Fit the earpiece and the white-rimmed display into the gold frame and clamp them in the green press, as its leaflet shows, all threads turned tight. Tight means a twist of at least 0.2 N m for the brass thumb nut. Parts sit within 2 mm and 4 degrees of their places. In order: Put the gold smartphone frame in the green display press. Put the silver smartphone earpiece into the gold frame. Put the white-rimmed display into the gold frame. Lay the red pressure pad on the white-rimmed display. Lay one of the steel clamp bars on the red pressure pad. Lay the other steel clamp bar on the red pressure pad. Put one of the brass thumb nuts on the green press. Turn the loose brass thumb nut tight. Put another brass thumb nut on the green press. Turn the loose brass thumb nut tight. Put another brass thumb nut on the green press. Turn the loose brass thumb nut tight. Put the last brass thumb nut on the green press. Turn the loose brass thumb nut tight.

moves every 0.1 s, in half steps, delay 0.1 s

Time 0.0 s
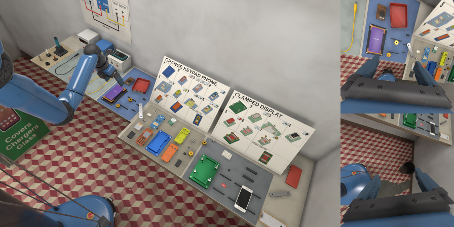C553 R475712271545582535589463472094e372678231 L441713457530594514585480451094e405674372

hold
B501500502
B504498509
B508497518
B512496526
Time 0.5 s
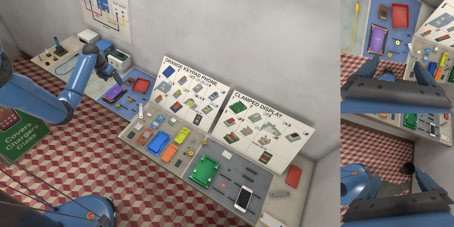C553 R477712273545582537589462475094e376678230 L437713458530594515586480454094e404674372

B516494534
B520493542
B524492549
B526492556
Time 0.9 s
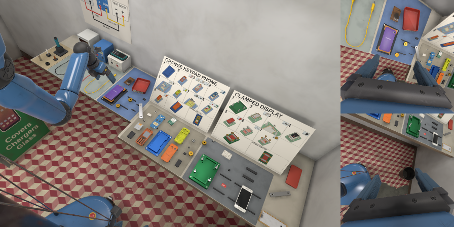C553 R487712283540582542592463486094e392678228 L424713461528594519591480465094e402674372

B529491562
B531490567
B533489571
B535489575
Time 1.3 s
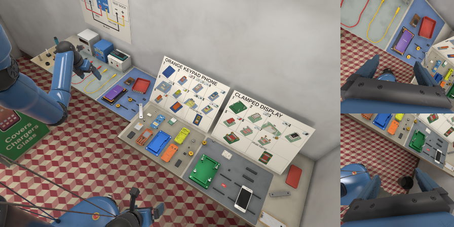C553 R500712302530582549593463506094e418678228 L401713463523594524597480485094e398674371

B537489577
B537489579
B537489579
B537489579
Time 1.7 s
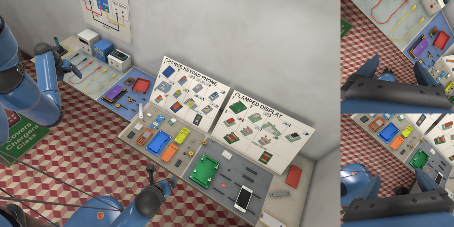C553 R510712327517582555588463528094e448678235 L375713459517594529598480509094e394674369

B536489578
B535489575
B534490571
B532490567
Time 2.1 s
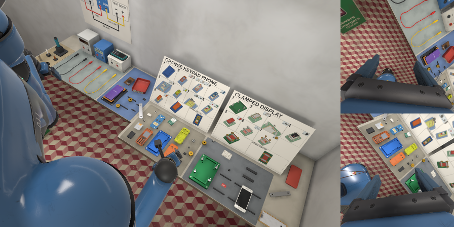C553 R513712352504582557579463548094e475678249 L352713449510594532593480531094e391674367

B529491563
B526492557
B523492550
B520493542
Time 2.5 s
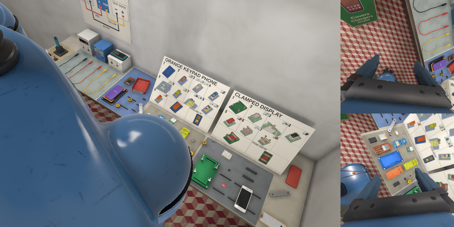C553 R512712372493582557570463562094e493678263 L335713439504594533586480547094e389674364

B516494535
B512496527
B508497518
B504498509
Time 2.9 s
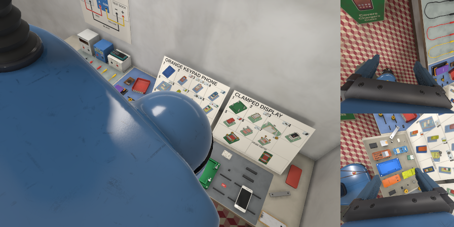C553 R510712381488582556564463567094e500678271 L328713432501594533581480554094e388674363

hold
hold
hold
hold
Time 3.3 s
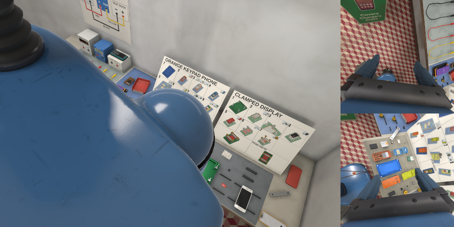C553 R510712381488582556564463568094e500678271 L328713432501594533581480555094e388674363

hold
R518500489 L521494503500506500500
R541498475 L545484503500512502500
R570498456498500500500 L576474504503520504500
